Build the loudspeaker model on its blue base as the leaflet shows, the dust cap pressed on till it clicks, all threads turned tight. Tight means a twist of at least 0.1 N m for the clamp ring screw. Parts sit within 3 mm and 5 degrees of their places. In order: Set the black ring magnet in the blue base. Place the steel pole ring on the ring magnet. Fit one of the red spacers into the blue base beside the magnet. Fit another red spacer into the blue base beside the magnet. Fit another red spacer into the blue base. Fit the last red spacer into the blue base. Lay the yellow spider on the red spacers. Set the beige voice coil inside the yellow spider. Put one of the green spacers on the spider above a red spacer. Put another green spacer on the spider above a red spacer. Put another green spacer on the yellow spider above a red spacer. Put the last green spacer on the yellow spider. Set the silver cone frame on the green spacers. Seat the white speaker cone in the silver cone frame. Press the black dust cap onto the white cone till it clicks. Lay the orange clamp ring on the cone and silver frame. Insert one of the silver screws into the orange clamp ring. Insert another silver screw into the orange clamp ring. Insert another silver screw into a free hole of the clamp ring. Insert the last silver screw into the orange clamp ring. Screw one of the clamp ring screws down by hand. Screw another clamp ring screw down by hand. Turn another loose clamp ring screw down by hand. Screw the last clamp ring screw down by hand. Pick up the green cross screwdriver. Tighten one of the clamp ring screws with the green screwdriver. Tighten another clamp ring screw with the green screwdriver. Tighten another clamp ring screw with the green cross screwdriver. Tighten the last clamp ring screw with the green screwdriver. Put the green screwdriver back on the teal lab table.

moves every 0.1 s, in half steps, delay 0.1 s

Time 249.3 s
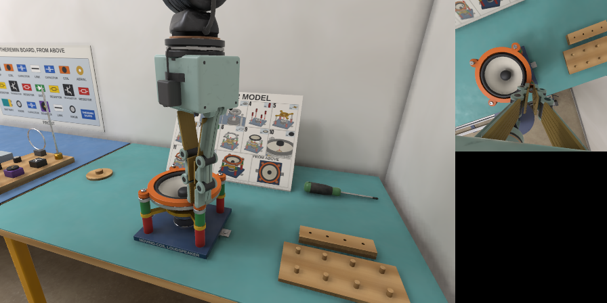C521 R491560349500600500564500423009e428382312

R498500500500582500500
R498500500500582500500
R498500500500580502500
R498500500500580502500
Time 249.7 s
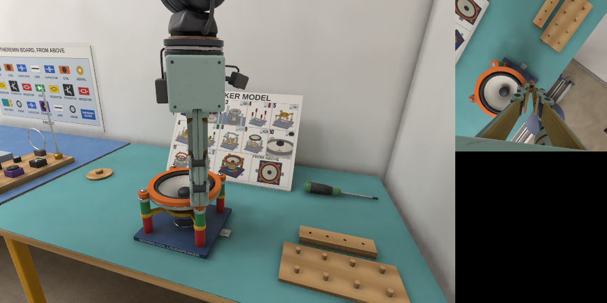C521 R491560349501600500508500400009e427382312

R498500500500580500500
R498500500500580500500
R498500500502580500500
R498500500502582502500
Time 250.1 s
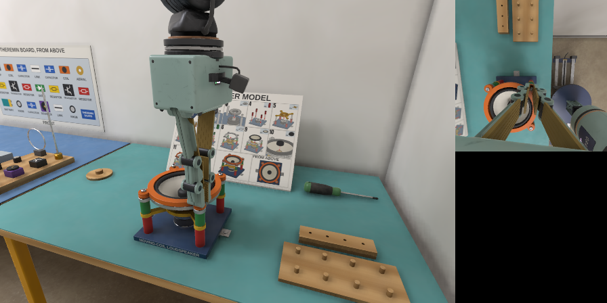C521 R491560349500600500443500418009e427382312

R498500500500582500500
R498500500500580500500
R498500500500580500500
R500500500502580502500
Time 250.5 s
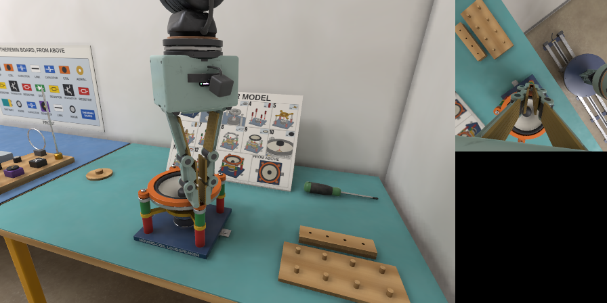C521 R491560349501600500409501458009e427382312

R500500500500580502500
R500500500500582500500
R500500500500580500500
R500500500502580500500
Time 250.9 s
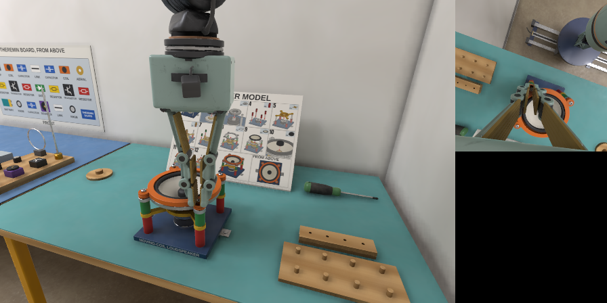C521 R491560349500600500402500518009e427382312

R500500500500582500500
R500500500500576500500
R500500500500550500500
hold
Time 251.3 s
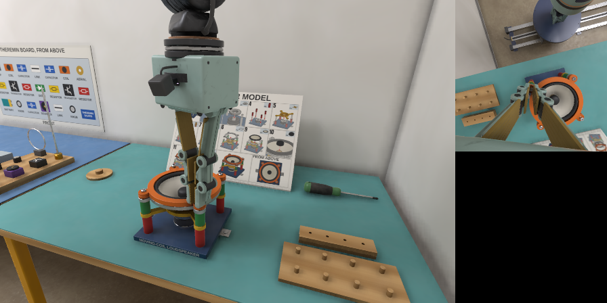C521 R490560349500600500428500570009e428382312

R500500500500502500500
hold
R500500500500500500508
hold
hold
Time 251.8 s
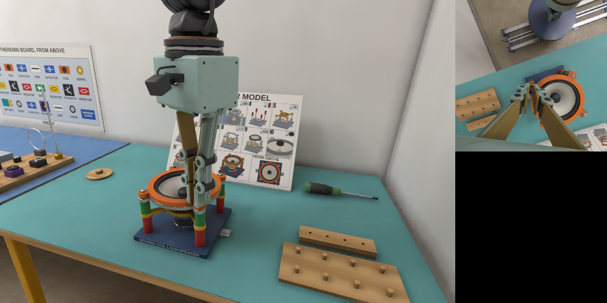C521 R490560349500600500429500571010e427382312

hold
R500500500500496500500
R500498500500468500500
R500498500500438500500
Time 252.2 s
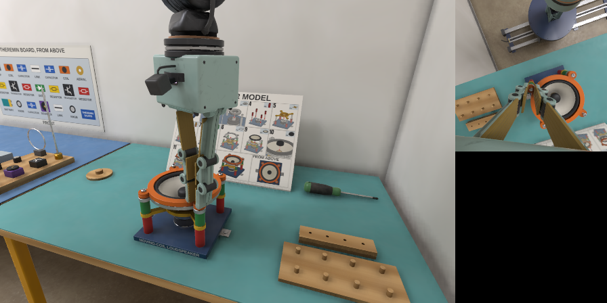C521 R490560349500600500429500570018e427382312

R500498500500422500500
R500498500500418500500
R500498500500418500500
R500500500500418500500
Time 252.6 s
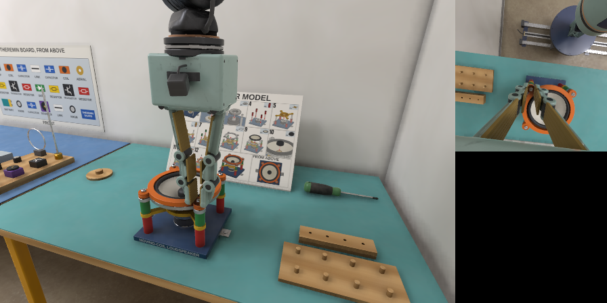C521 R490559349500600500401500517018e427382311

R500502500500420500500
R500500500500420500500
R500500500500420500500
R500500500500420500500
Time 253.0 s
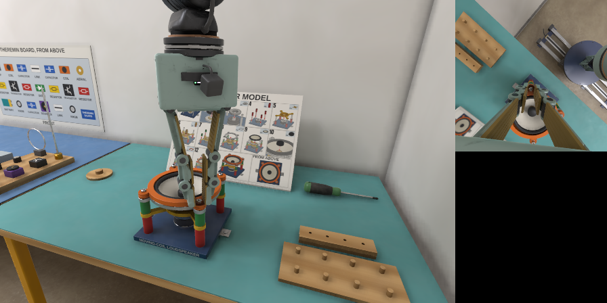C521 R490559349500600500407500464018e427382311

R500500500500420500500
R500500500500418500500
R500500500500420500500
R500500500500420500500
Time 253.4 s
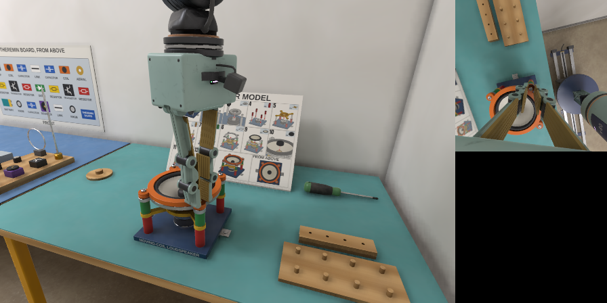C521 R490559349500600500450500413018e427382311

R500500500500420500500
R500500500500418500500
R500500500500418500500
R500500500500420500500
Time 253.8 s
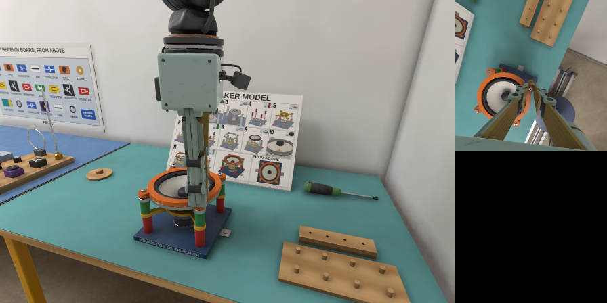C521 R490559349500600500502500400018e427382311

R500500500500420500500
R500500500500420500500
R500500500500420500500
R500500500500420500500
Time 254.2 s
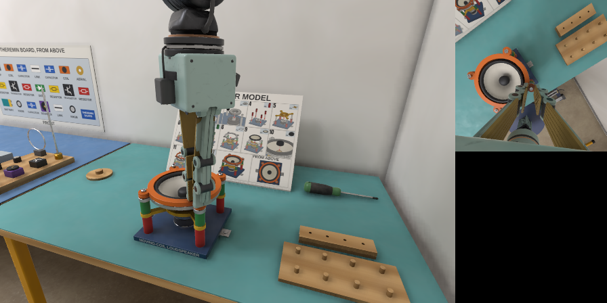C521 R490559349500600500564500423018e427382311

R500500500500418500500
R500500500500418500500
R502500500500420500500
R500500500500420500500
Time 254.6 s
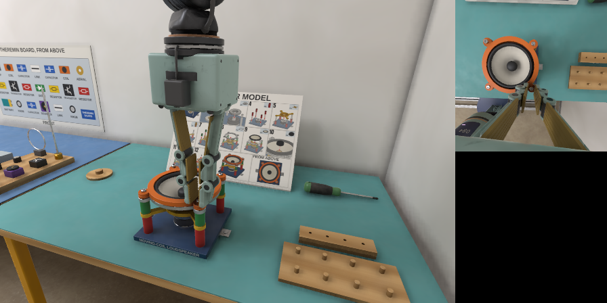C521 R490559349500600500597500474018e427382311

R500500500500420500500
R500500500500420500500
R500500500500420500500
R500500500500420500500
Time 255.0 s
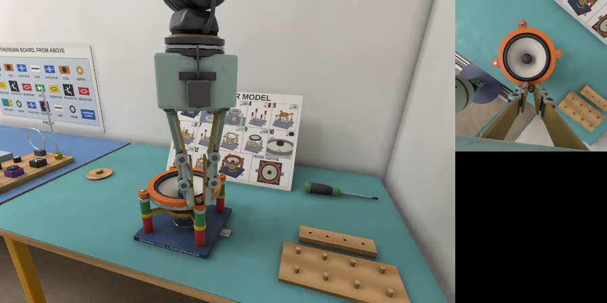C521 R490559349500600500596500527018e427382312

R500502500500420500500
R500504500500418500500
R500502500500418500500
R500500500500420500500
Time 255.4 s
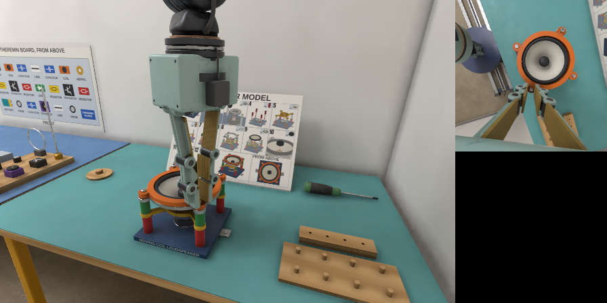C521 R490560349500600500557501582018e428382312

R500500500500420498500
R500500500500420500500
R500500500500420500500
R500502500500426500489
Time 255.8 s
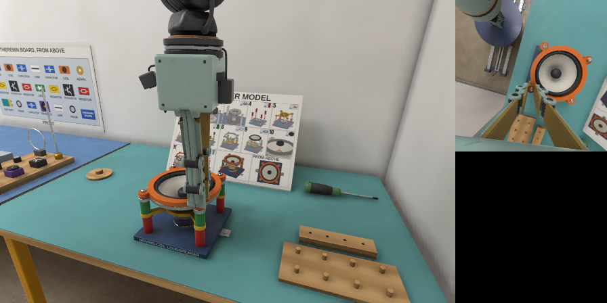C521 R490559349500600500508500600018e427382312

R498500500500456500500
hold
hold
hold
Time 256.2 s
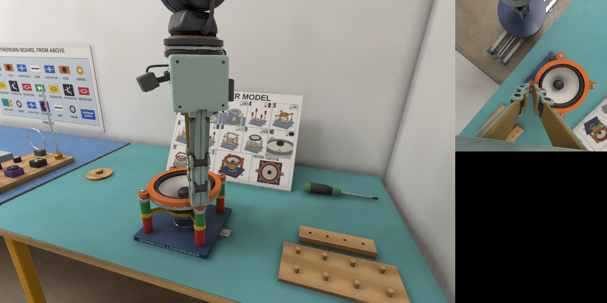C521 R490560349500600500473500596010e427382312

hold
R500500500500508500500
R500500500500536500500
R500500500500566500500
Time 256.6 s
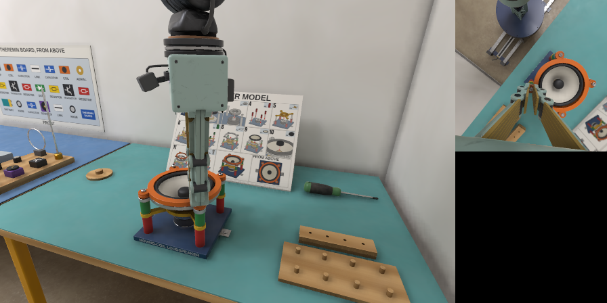C521 R490560349500600500479500598009e427382312

R500500500500580500500
R500500500500582500500
R500500500500582500500
R500500500500582500500
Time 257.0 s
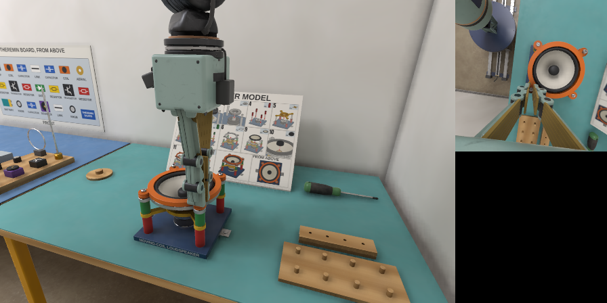C521 R490560349500600500537500593009e427382312

R500500498500580500500
R500500498500580500500
R500500498500580500500
R500500498500582500500
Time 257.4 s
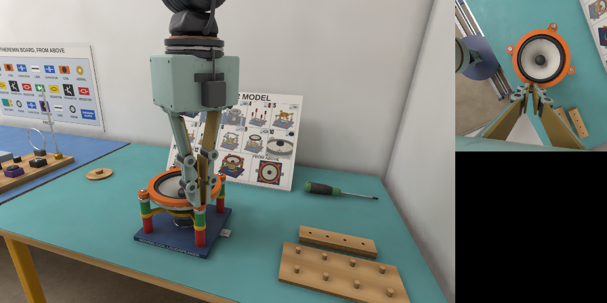C521 R490560349500600500583500555009e428382312

R500500498500582500500
R498500498500580500500
R498500498500580500500
R498500498500580500500
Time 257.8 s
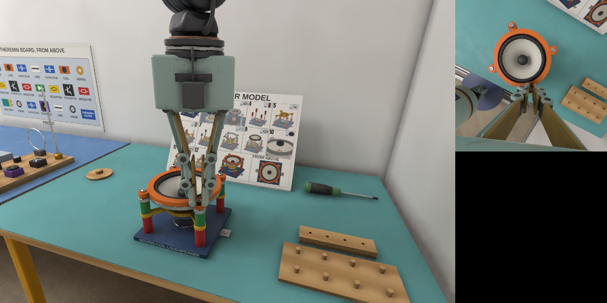C521 R491560349500600500600500497009e428382312

R498500498500580502500
R498500498500582502500
R498500498498582502500
R498500500498580500500
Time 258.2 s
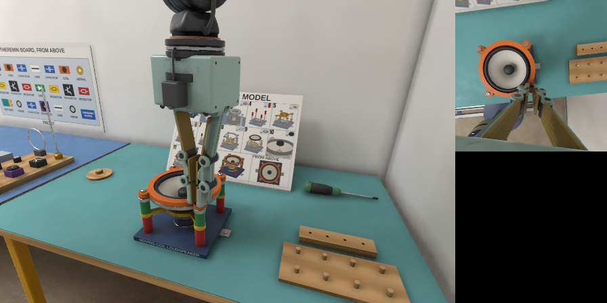C521 R491560349500600500576500435009e428382312

R498500500500580500500
R498500500500580500500
R498500500500582502500
R498500500500582502500
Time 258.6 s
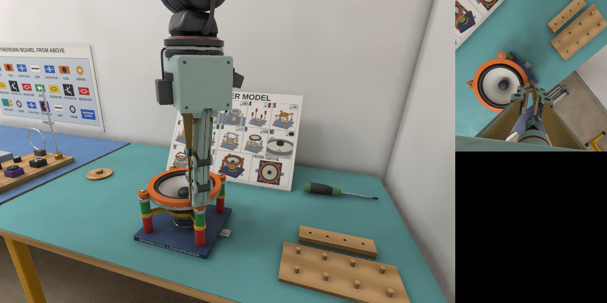C521 R491560349500600500532500405009e427382312

R498500500502580500500
R498500500500580500500
R498500500500580500500
R498500500500580502500
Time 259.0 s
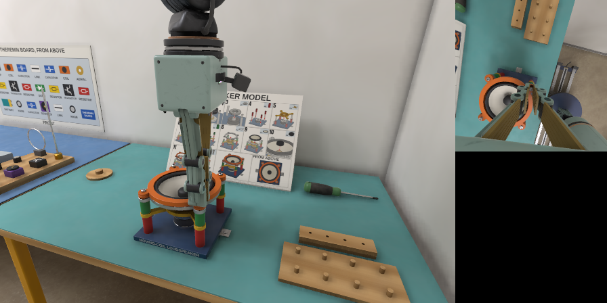C521 R491560349500600500472500404009e427382312

R498500500502580500500
R498500500500580500500
R498500500500580500500
R498500500500582502500
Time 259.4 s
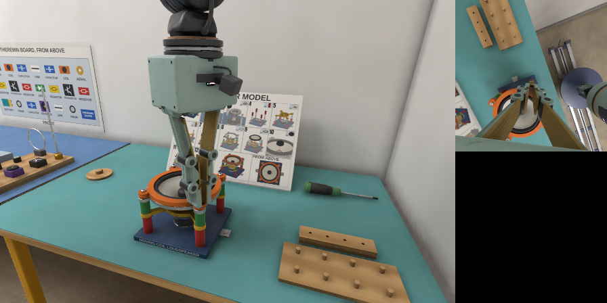C521 R491560349501600500418500443009e427382312

R498500500502582500500
R498500500502580500500
R500500500500580500500
R500500500500580502500
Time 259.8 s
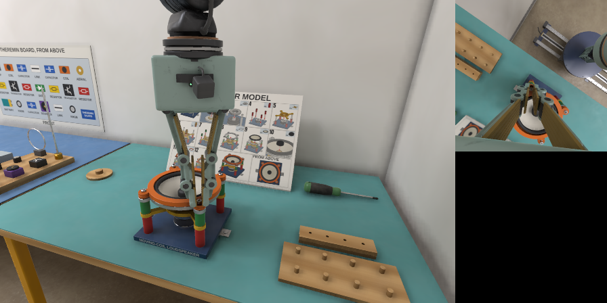C521 R491560349501600500400501501009e427382312

R500500500500580500500
R500500500500582500500
R500500500500582500500
R500500500502568500500
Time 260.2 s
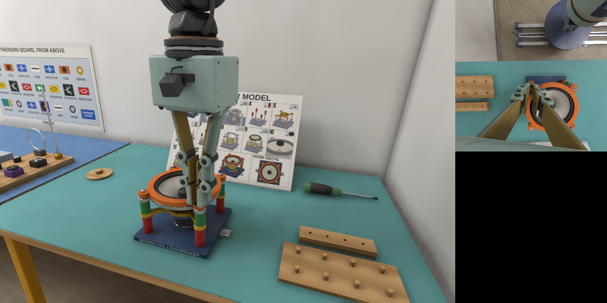C521 R491560349500600500419500558009e428382312

R500498500500536500500
R500498500500510500500
hold
hold
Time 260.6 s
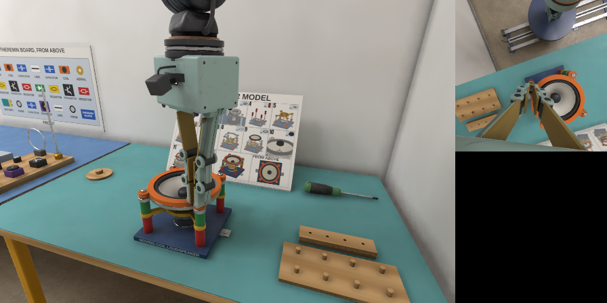C521 R490560349500600500429500571009e428382312

R500498500500500500512
hold
hold
hold
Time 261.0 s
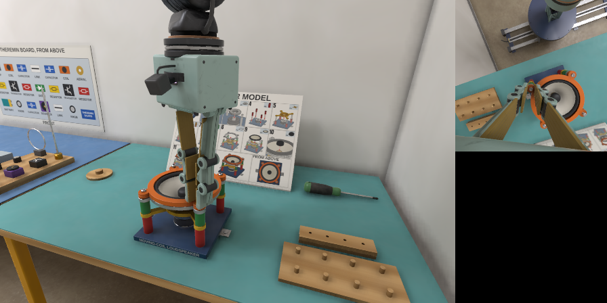C521 R490559349500600500429500571022e427382312

R500496500500498500500
R500482502500492500500
R497472503500482500496
R494474509500466500500
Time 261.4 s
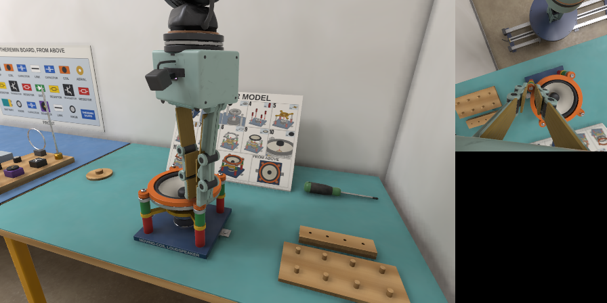C521 R490557349500600500426500568022e426382311

R493484513500448500500
R492492517500434500500
R492498519500426500500
R492500519500424500500
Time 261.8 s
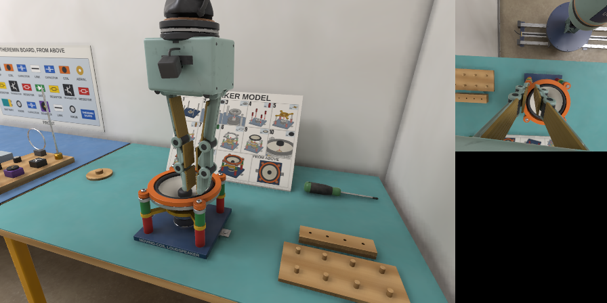C521 R489554352501600500405500532018e423380311

R492500519500424502500
R490500518500424502500
R490502518500422500500
R490500518502422500500
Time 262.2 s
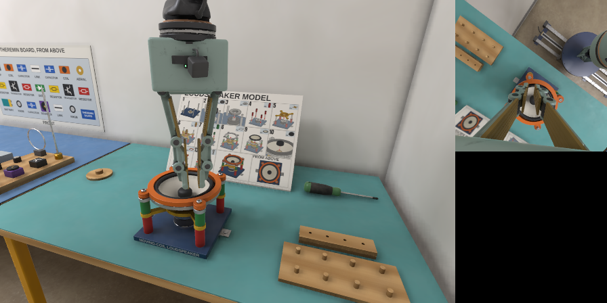C521 R487554356500600500403500475018e422380313

R490500518502424500500
R490500518500424500500
R490500518500422500500
R492500519500424502500
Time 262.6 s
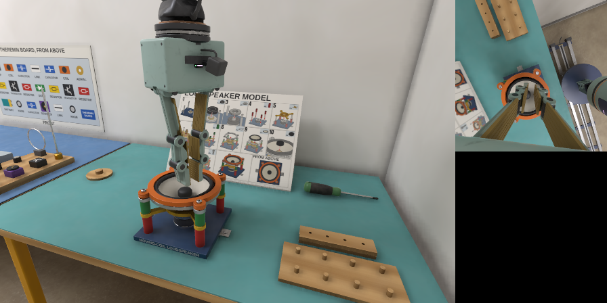C521 R484554361501600500439500421018e421380315

R492500519500424502500
R490500518502422500500
R490500518502422500500
R492500519502424500500
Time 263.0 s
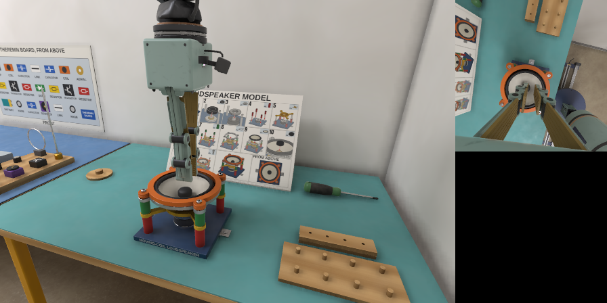C521 R483554364500600500485500401018e420381317

R492500521500424500500
R490500518500424500500
R490500518500422500500
R492500519500422500500
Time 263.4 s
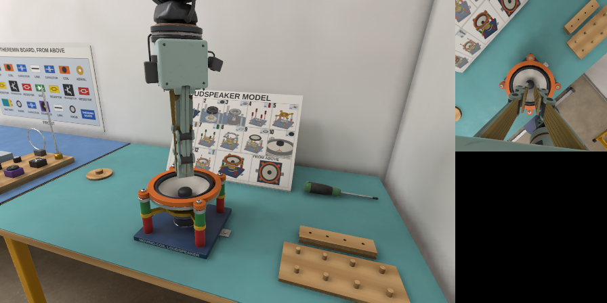C521 R480554368500600500548499412018e419381319

R492500519502424502500
R492500519502424502500
R490500518500424500500
R490500518500424500500
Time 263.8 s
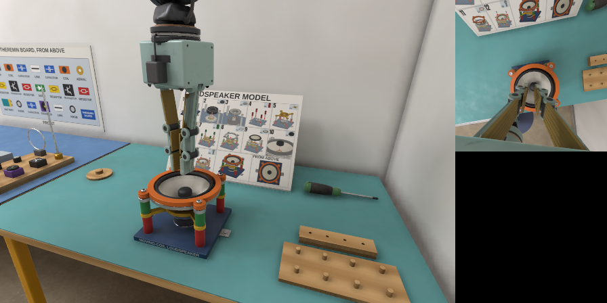C521 R479554372500600500585500447018e419381321

R490500518500424500500
R492500519502422500500
R490500520502422500500
R492500519500424500500
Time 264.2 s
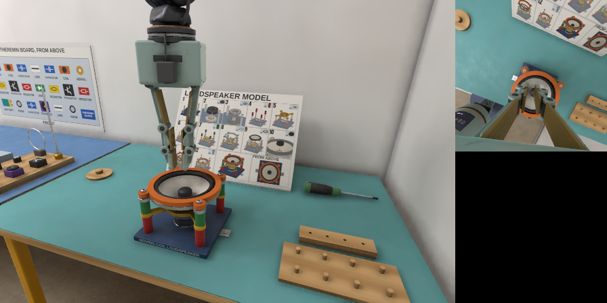C521 R476554376500600500600500502018e418382323

R490500518500424500500
R490500518502422500500
R492500519502422502500
R492500519500424500500
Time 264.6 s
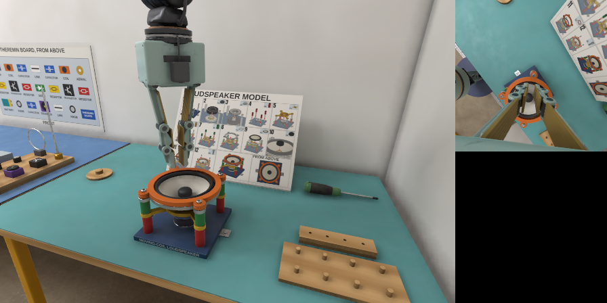C521 R474554381500600500578500563018e417382325

R492500519500424500500
R490500518500422500500
R490500518502424500500
R490500518502426500500
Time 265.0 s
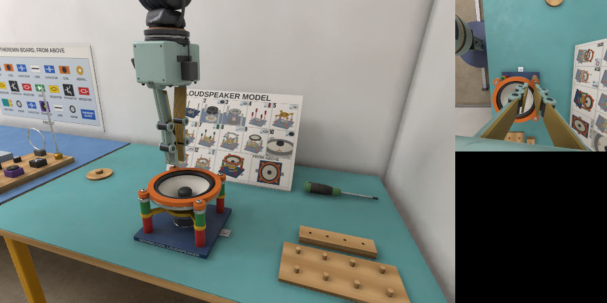C521 R473554384501600499537501593018e416383327

R493504515500430500500
R493518513500442502500
R494524509500458502500
R497524505502478500500
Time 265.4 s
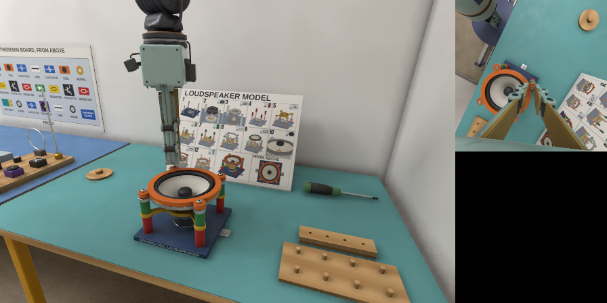C521 R471556387500600499490501600018e416383330

R499516504502492500500
R500506500
hold
hold
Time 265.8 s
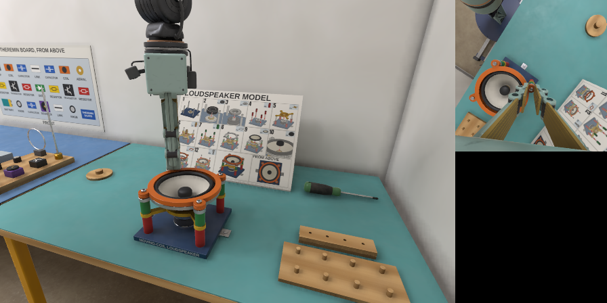C521 R471559388500600500483500599018e418385332

hold
hold
R500502500
R502504502
hold
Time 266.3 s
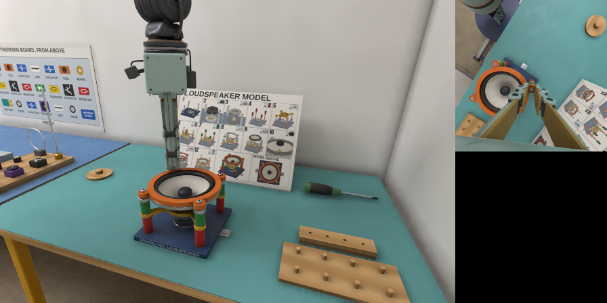C521 R470559388500600500484500599018e418385332

hold
hold
R500500500500500498489
hold
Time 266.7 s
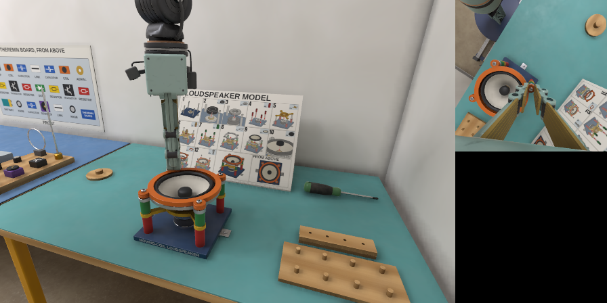C521 R471559388500600500484500599016e418385332

R498500500
hold
R500500500500518502500
R500500500500550502500
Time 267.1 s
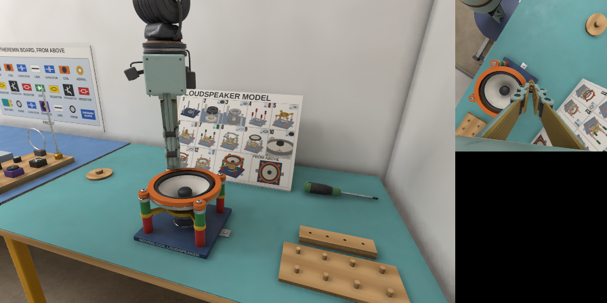C521 R471559388501600500485500599010e418385332

R500500500500576500504
R500500500500582498500
R500500500500582500500
R500500500500582502500
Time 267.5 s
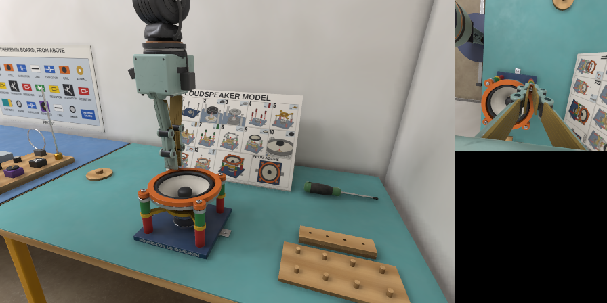C521 R471559388501600500538500592010e418385332

R500500500500584500500
R500500500500582500500
R500500500500582500500
R500500500500582500500
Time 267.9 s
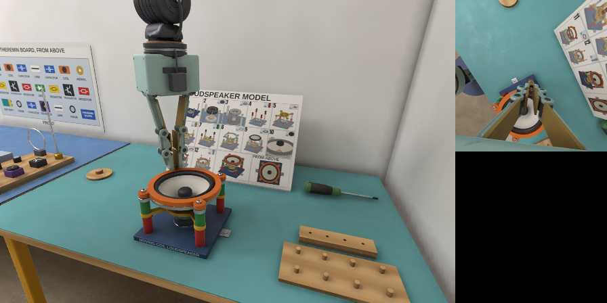C521 R471559388500600500589500546010e418385332

R500500500500584500500
R500500500500584500500
R500500500500582500500
R500500500500582500500
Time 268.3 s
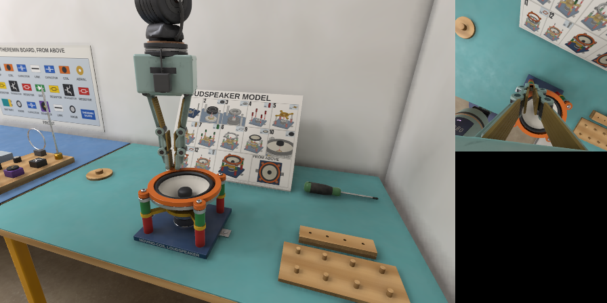C521 R471559388500600500600500492010e418385332

R500500500500584500500
R500500500502584500500
R500500500500582500500
R500500500500582500500
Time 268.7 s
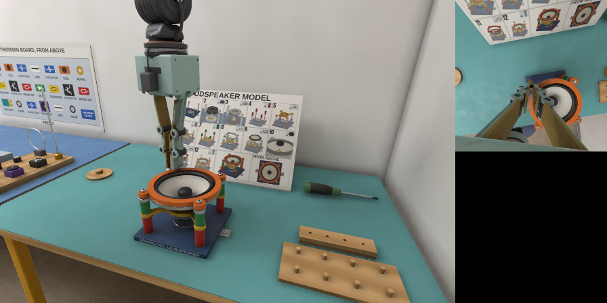C521 R471559388500600500571500430010e418385332

R500500500500582500500
R500500500500582500500
R500500500500584500500
R500500500500582500500
